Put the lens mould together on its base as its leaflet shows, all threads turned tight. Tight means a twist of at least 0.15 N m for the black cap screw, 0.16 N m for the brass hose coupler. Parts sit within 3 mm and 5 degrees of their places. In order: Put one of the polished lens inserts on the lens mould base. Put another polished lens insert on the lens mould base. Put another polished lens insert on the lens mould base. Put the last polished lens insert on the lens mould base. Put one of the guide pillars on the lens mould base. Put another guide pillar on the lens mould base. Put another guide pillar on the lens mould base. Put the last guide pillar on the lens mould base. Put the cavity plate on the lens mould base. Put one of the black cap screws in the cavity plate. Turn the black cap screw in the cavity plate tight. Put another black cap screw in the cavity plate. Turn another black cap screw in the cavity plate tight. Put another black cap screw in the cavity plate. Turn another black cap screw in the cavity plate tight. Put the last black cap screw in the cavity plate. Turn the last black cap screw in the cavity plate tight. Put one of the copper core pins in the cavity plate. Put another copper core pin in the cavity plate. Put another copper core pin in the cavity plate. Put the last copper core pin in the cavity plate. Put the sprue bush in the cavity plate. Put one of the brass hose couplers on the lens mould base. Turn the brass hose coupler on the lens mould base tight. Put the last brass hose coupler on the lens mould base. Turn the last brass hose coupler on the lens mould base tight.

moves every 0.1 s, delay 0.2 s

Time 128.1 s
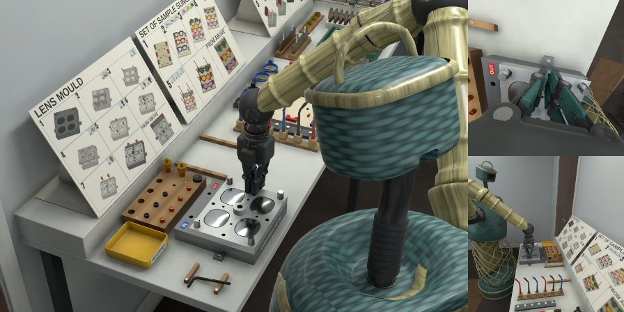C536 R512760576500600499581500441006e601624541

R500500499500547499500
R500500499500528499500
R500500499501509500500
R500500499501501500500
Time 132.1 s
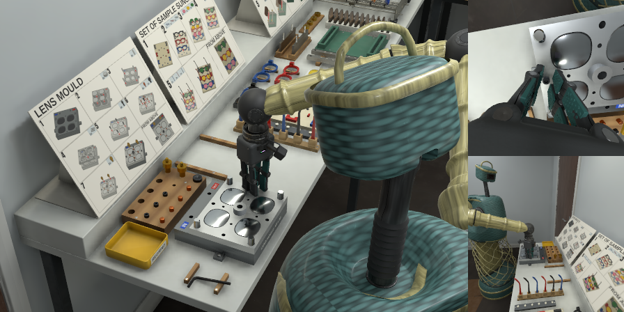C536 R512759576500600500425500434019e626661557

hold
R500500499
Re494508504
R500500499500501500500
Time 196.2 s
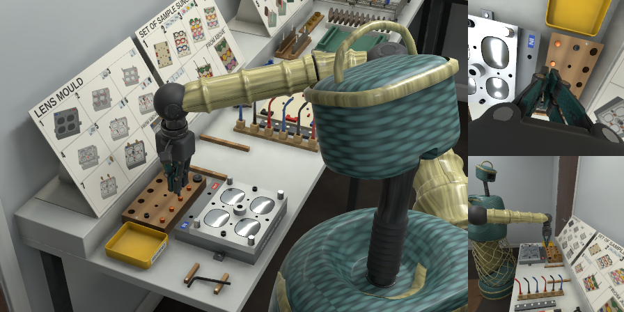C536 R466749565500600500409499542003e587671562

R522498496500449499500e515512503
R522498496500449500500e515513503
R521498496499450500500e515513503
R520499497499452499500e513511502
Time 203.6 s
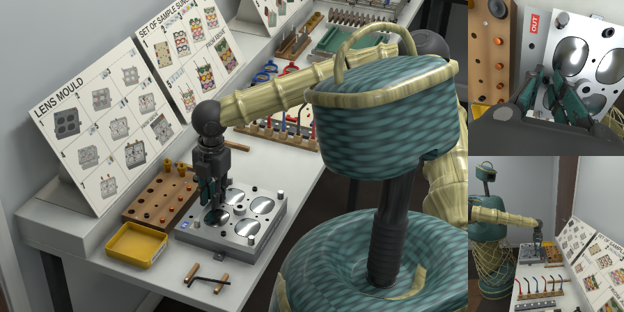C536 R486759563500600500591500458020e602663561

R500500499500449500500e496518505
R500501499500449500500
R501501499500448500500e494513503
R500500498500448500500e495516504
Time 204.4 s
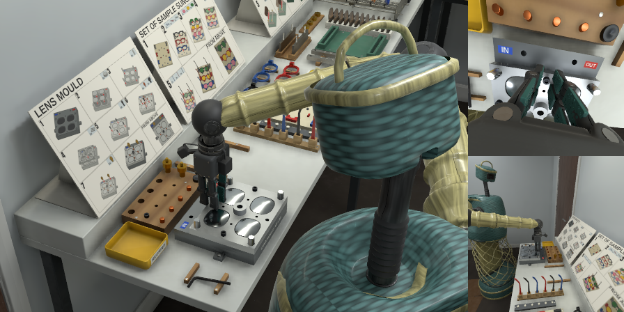C536 R486759563500600500545500589020e604671563

R501500499500449500500e495513503
R500500499500449500500
R500501499500449500500e494511502
R500500499500449500500e494515503
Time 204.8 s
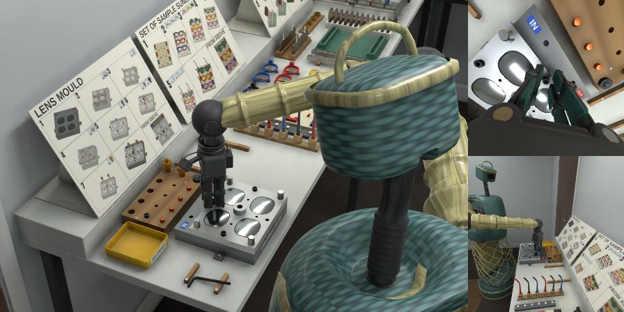C536 R486759563500600500470500595020e605675564

R501500499500448500500
R500500499500448500500e494510502
R500501498500449500500e494512502
R500501499500449500500e494511502
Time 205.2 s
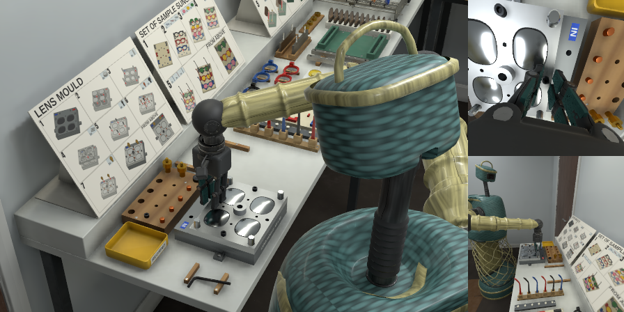C536 R486759563500600500412500548020e606677564

R500500499500449500500e494510502
R500500498500449500500e494511502
R500500498500449500500e495511502
R500500499500449500500e495511502
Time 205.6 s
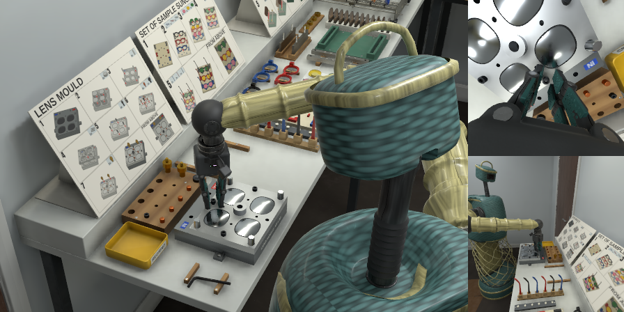C536 R486759563500600500404500474020e606679564

R500500499500449500500
R500501499500458500500e494510502
R500500499500478500500
hold
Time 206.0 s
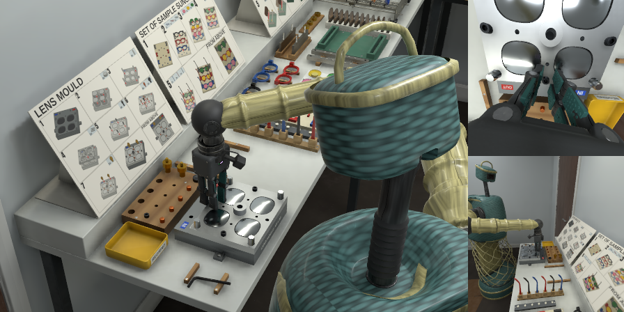C536 R486759563500600500447500415020e606681565

hold
R500500499501500500480
hold
hold
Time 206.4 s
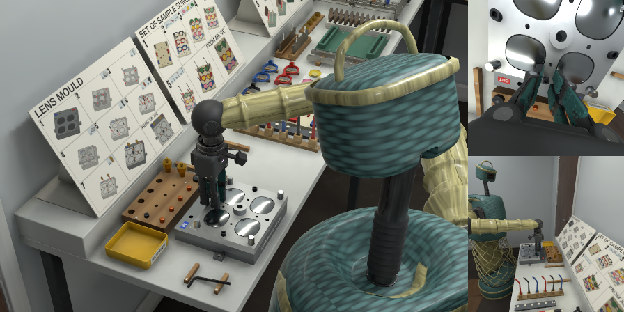C536 R486759563500600500457500410020e606682565

hold
R500501499
hold
R500501499500510501500
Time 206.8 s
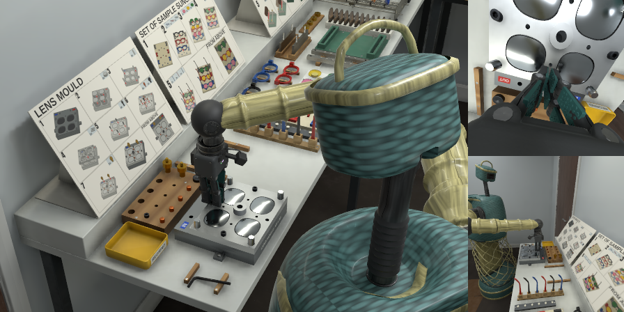C536 R486759563501600501458501409004e606682565

R500501499500529501500e494502500
R500501499500544500500e493501500
R500501499500550500500e493503501
R500501499500551500500
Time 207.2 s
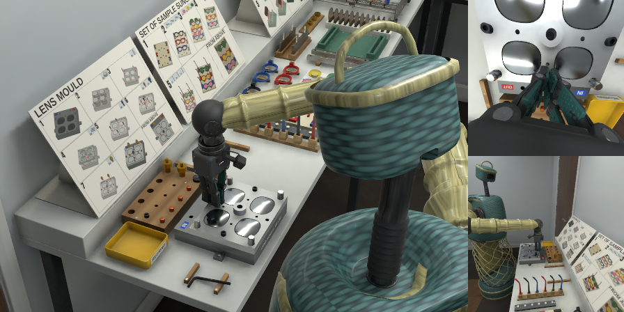C536 R486759563500600500434500425004e606681565

R500501499500551500500e492500500
R500501499500551500500e493502500
R500501499500550500500e493503501
R500501499501550500500
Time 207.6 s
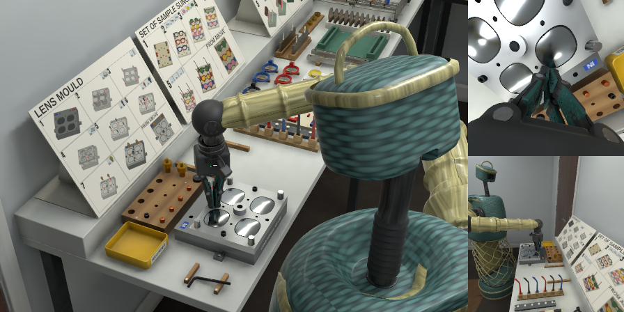C536 R486759563500600500400500491004e606679564

R500501499500551500500e492499500
R500501499500551500500e493504501
R500501499500550500500
R500501499500550500500e491498500
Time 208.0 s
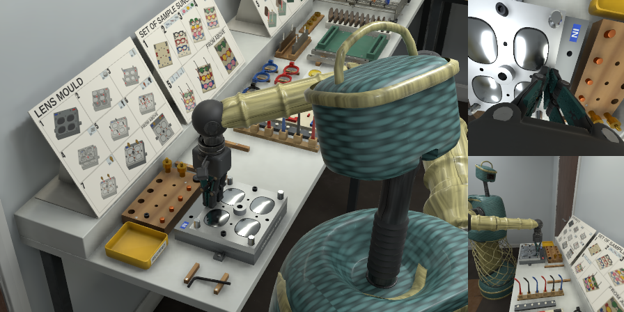C536 R486759563500600500422500562003e606677564

R500501499500551500500e491501500
R500501499500551500500e492500500
R500501499500551500500e491499500
R500501499500550500500e491499500
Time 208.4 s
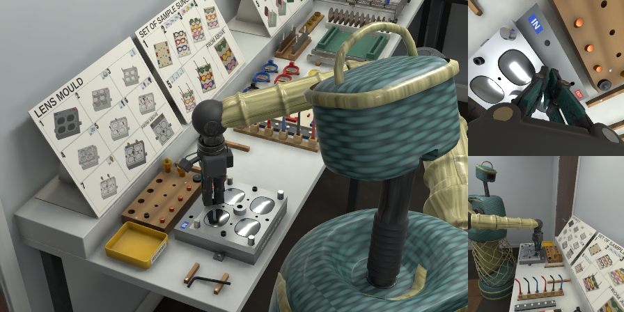C536 R486759563500600500485500599003e605675564

R500501499500550500500e491499500
R500501499500551500500e491501501
R500501499500551500500
R500501499500550500500e490498500
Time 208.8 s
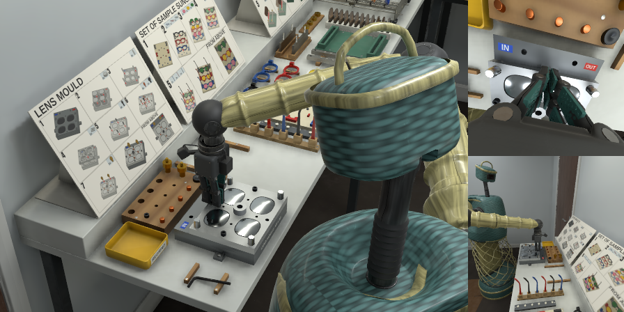C536 R486759563500600500557500582003e605671563

R500501499500551500500e490500500
R500501499500552500500e490500500
R500501499500553500500
R500501499500553500500e489496499
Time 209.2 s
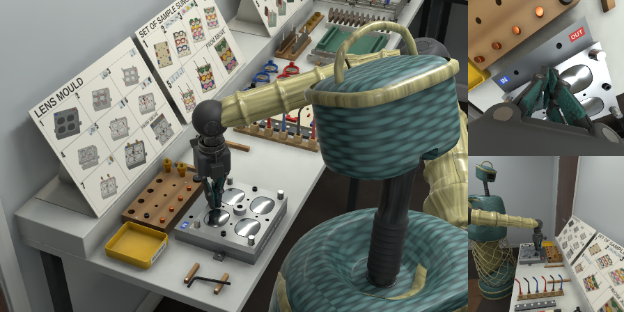C536 R486759563500600500598500520003e604668562

R500501499500553500500e490499500
R500501499500553500500e490499500
R500501499500543500500
R500501499500522500500
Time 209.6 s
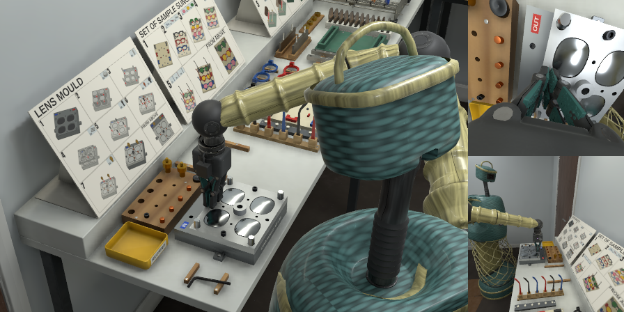C536 R486759563500600500583500444003e603664561

hold
R500501499500501500500
hold
hold
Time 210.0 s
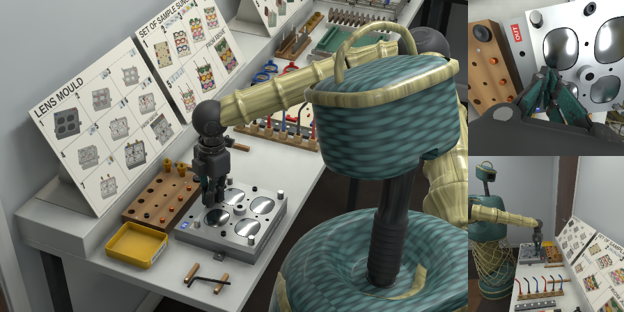C536 R486759563500600500563500422003e602661560

R500501499500500500514
hold
hold
hold
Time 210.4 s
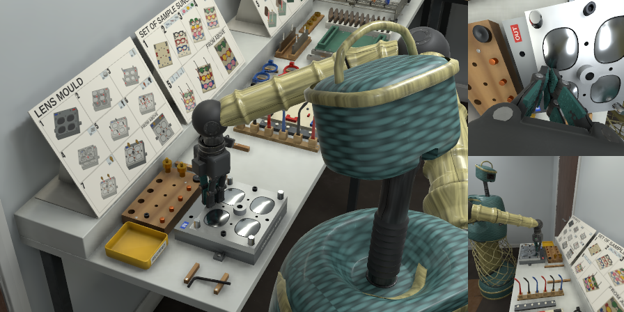C536 R486759563500600500563500422012e602661560

R500500499500490500500e494511503
R500499499500470500500e495514504
R500500499500455500500e496517505
R500500499501449500500e497517505
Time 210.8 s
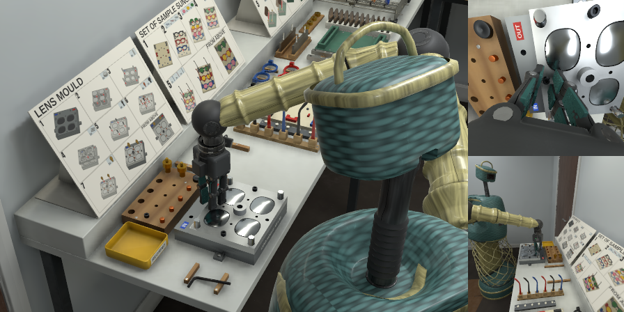C536 R486759563500600500571500430020e602662561

R500500499500448500500
R501500499500449500500e496515504
R500500499500449500500e496518505
R500501498500449500500
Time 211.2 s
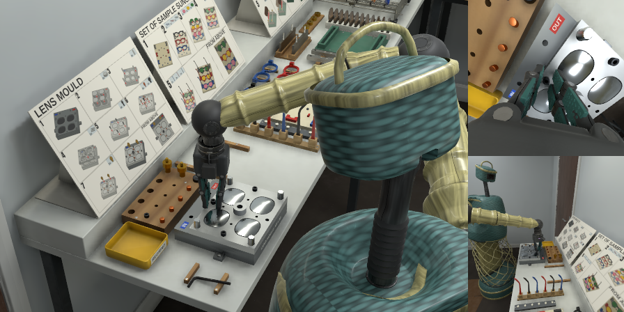C536 R486759563500600500600500498020e603666562

R500501498500449500500e495513503
R500500498500449500500e496514503
R500500499500449500500e495516504
R500500500500448500500
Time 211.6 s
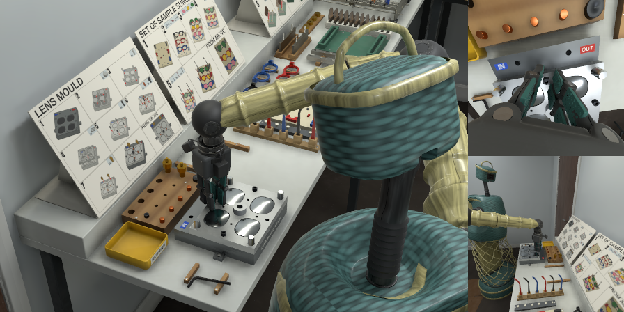C536 R486759563500600500574500567020e604670563

R501501499500448500500e495513503
R501500499501449500500e496515503
R500500499500449500500
R500500499500449500500e494511502
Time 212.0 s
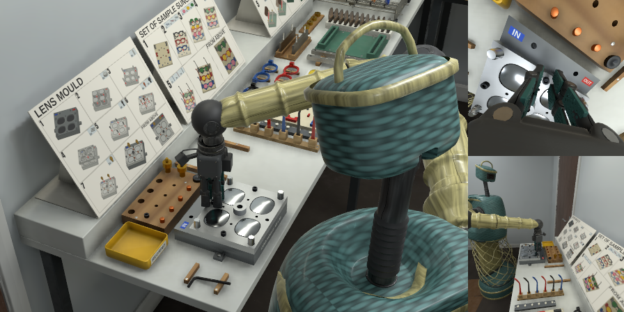C536 R486759563500600500506500600020e605673563

R500501498500449500500e495515503
R501501498500449500500
R500500499500449500500e494510502
R500500499500449500500e494512502
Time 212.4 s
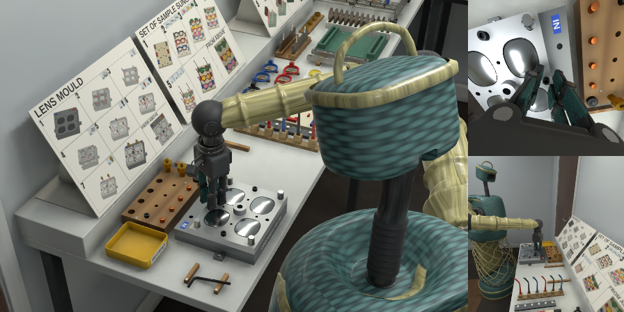C536 R486759563500600500435500576020e605677564

R500500499500449500500e495511502
R500500499500448500500e495510502
R500500498500448500500e494511502
R500500499500449500500e495511502
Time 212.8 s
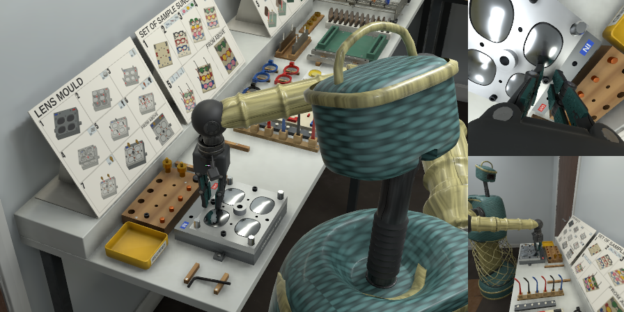C536 R486759563500600500401500510020e606679564

R500500499500449500500
R500501499500449500500e494511502
R500500499500449500500
R501501499500454500500e495512502
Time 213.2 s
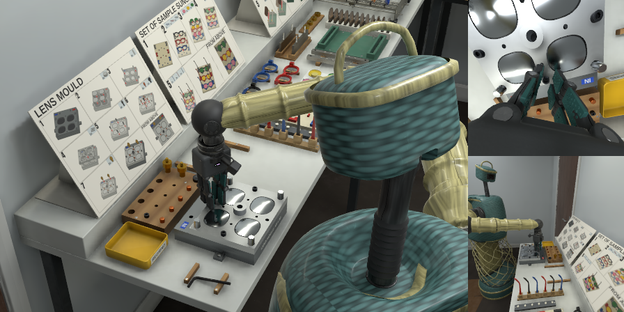C536 R486759563500600500422500438020e606680565

R500500499500472500500
R500501498500490500500
hold
R500500499500500500480
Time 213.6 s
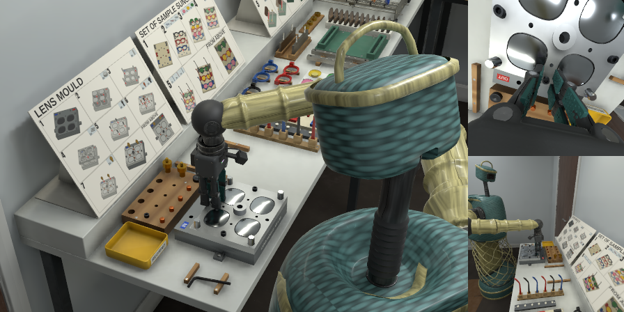C536 R486759563500600500464500407020e606683565

hold
hold
hold
R500501499500505501500
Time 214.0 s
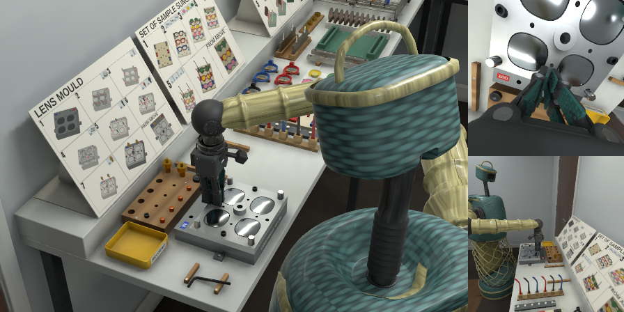C536 R486759563500600500465500406004e606683565

R500501499500524501500
R500501499500542500500e492500500
R500501499501550499500e492504501
R500501499501551500500
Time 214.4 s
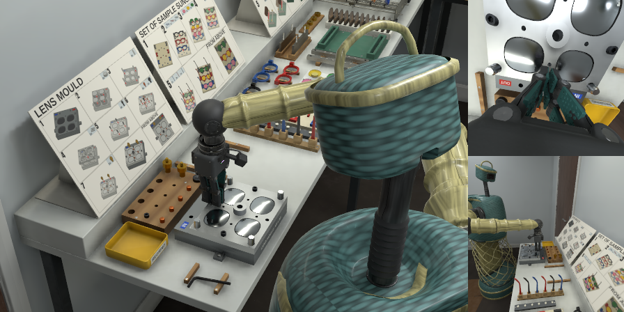C536 R486759563500600500444500417003e607682565

R500501499500551500500e492499500
R500501499500551500500e492500500
R500501499500552500500e493503501
R500501499500552500500
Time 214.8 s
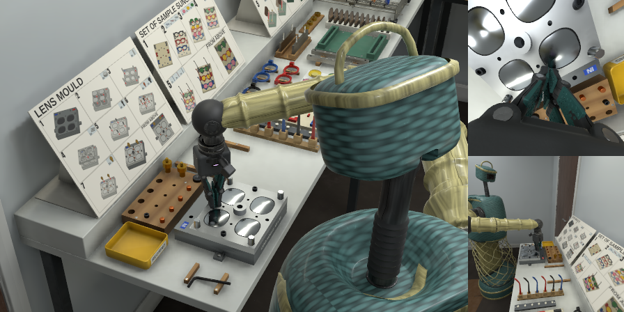C536 R486759563500600500402500479003e606680565

R500501499500551500500e492499500
R500501499501551500500e492501500
R500501499501551500500e492503501
R500501499500551500500
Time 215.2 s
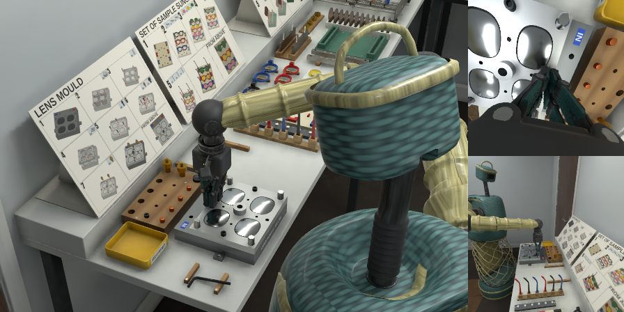C536 R486759563500600500415500553003e606677564

R500501499500551500500e491498500
R500501499500551500500e491500500
R500501499500552500500e492500500
R500501499500552500500e491499500
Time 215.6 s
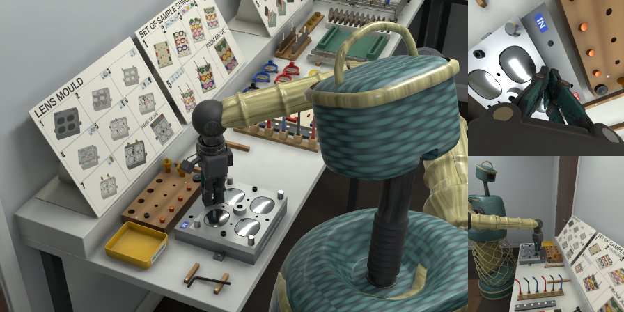C536 R486759563500600500476500597003e605675564

R500501499500551500500e491501501
R500501499500551500500
R500501499500551500500e491498500
R500501499500551500500e491500500
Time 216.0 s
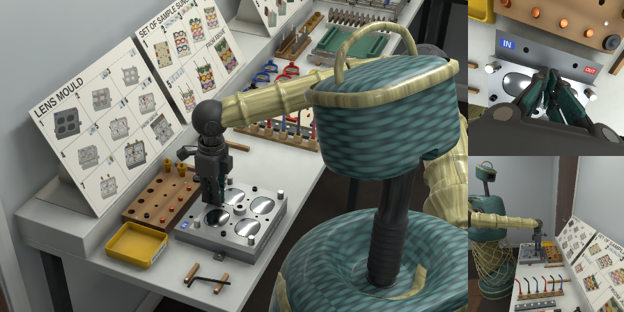C536 R486759563500600500550500587003e605672563

R500501499500551500500e491500500
R500501499500552500500e490499500
R500501499500552500500
R500501499500551500500e490496499
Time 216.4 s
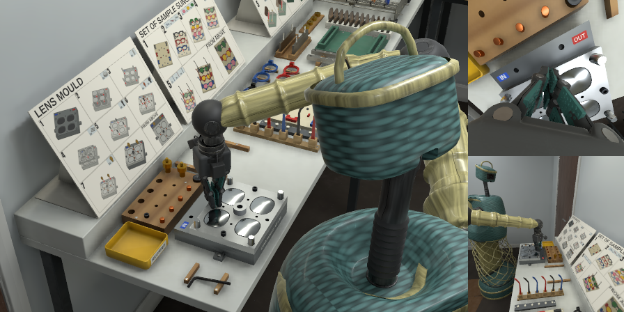C536 R486759563500600500596500528003e604669562

R500501499500551500500e490499500
R500501499500551500500e490499500
R500501499500550500500e489499500
R500501499500534500500
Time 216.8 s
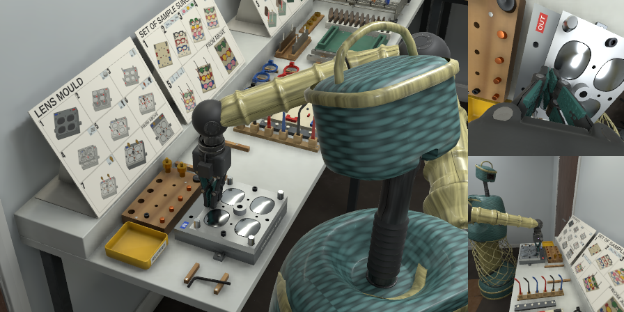C536 R486759563500600500588500453003e603665561

R500501499500514500500
hold
hold
R500501499500500500514
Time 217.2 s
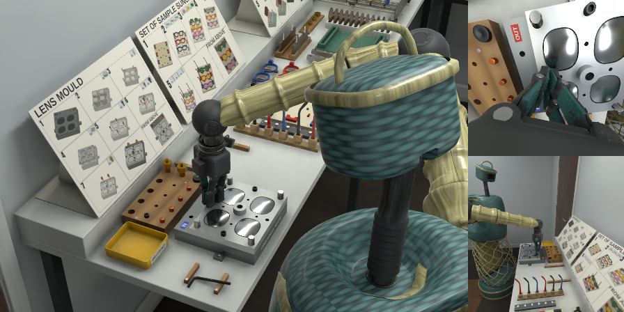C536 R486759563500600500563500422003e602662561

hold
hold
R500500499
R500499499501498500500
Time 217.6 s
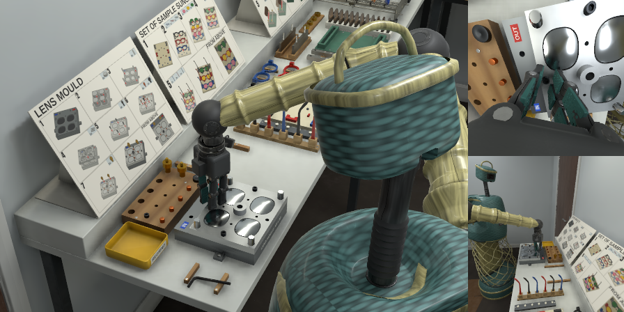C536 R486759563500600500563500422020e602662561

R500500499501482500500e494511503
R500500499500462500500
R501501499500452500500e496517505
R500499499500449500500e497518505
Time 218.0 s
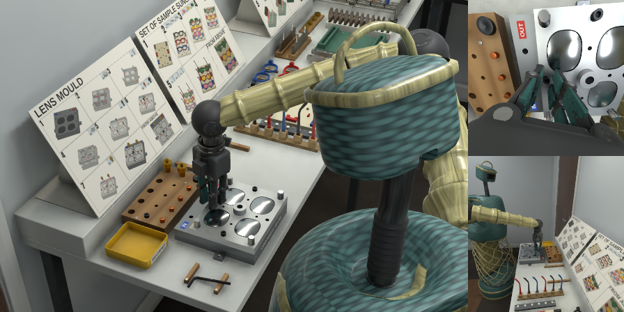C536 R486759563500600501576500435020e602663561

R500501498500449500500
R500501499500449500500e495516504
R500499499500449500500e496518505
R501500499500449500500
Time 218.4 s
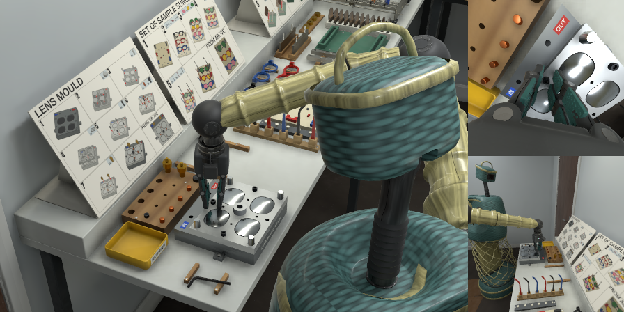C536 R486759563500600500600500505020e603667562

R500501498500449500500e494513503
R500501498501448500500e494514503
R500500499500448500500e495514503
R501500499500449500500e495513503
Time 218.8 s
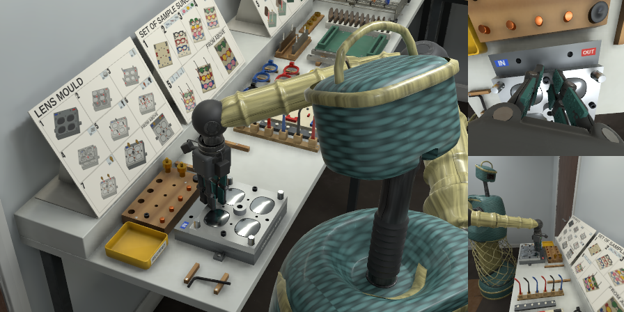C536 R486759563500600500569500573020e604670563

R501501499500449500500e495513503
R500500499501449500500e494513503
R500500499500449500500e494513503
R500501499500449500500e494514503
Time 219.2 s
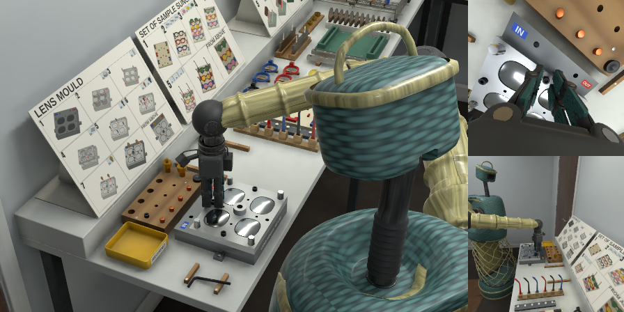C536 R486759563500600500498500600020e605674563

R500501499500449500500
R500500499500449500500e494511502
R500499498501449500500e494511502
R500500498500448500500e495511502
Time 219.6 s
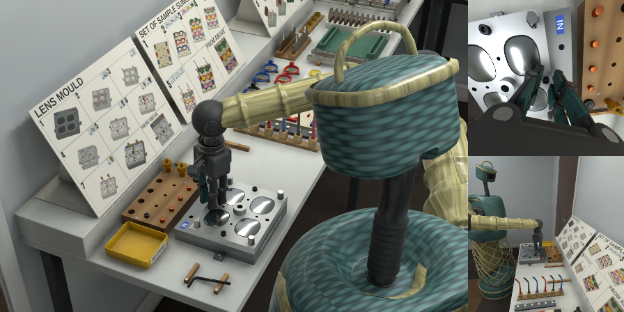C536 R486759563500600500430500571020e606677564

R500500499500448500500e494511502
R500501499500449500500e495511502
R500500499500449500500e494511502
R500500499500449500500
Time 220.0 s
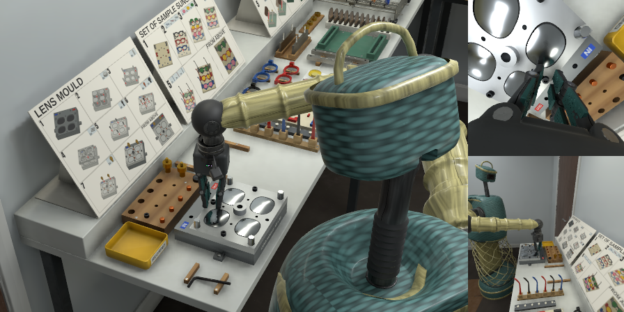C536 R486759563500600500400500502020e606679564

R500500499500449500500e494510502
R500500498500449500500e495511502
R501501499500449500500e495512502
R501501499500460500500
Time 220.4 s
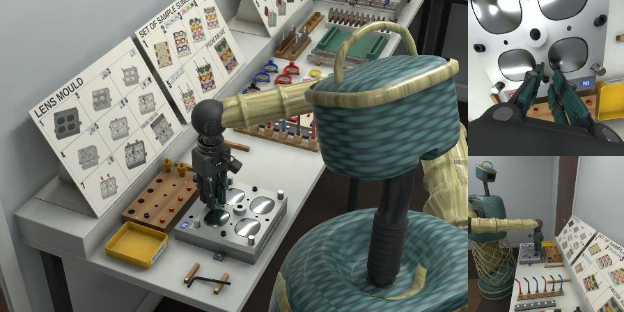C536 R486759563500600500426500432020e606681565

R500500499500480500500
hold
hold
R501500499500501500480
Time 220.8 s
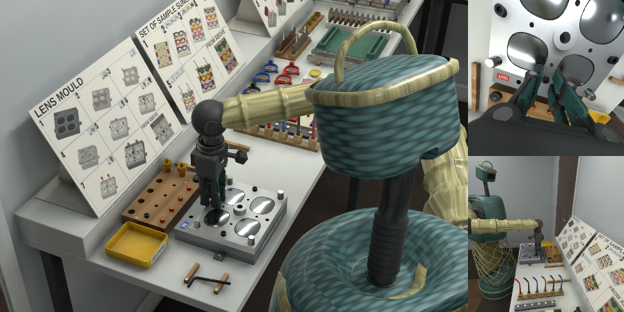C536 R486759563500600500465500406020e606682565

hold
hold
hold
hold
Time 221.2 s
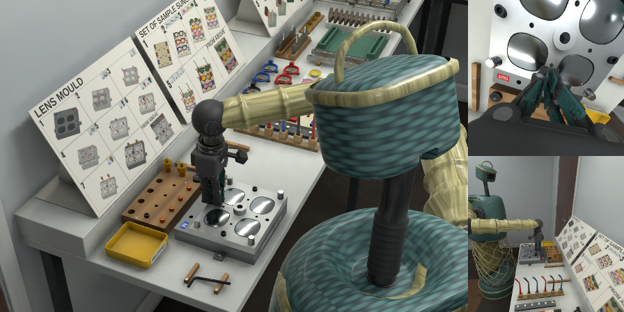C536 R486759563500600500464500407004e607682565

hold
R500500499500511500500
R500500499501531500500e493505501
R500500499501546500500
R500500499500551500500e493500500
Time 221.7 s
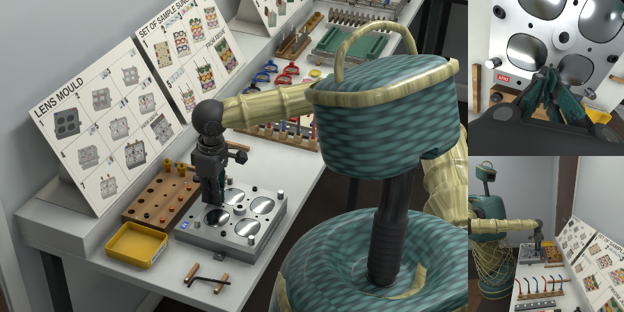C536 R486759563500600500458500409003e606682565

R500500499500551500500e493503501
R500500499500551500500
R500500499500551500500e492498500
R500500499501552500500e492501500
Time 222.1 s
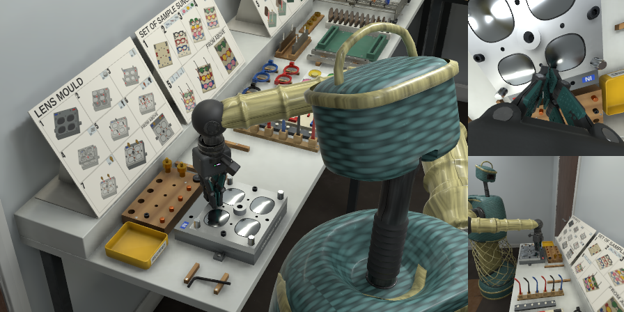C536 R486759563500600500409500459003e606681565

R500500499501552500500
R500500499500551500500e492501501
R500500499500551500500
R500500499500551500500e492499500
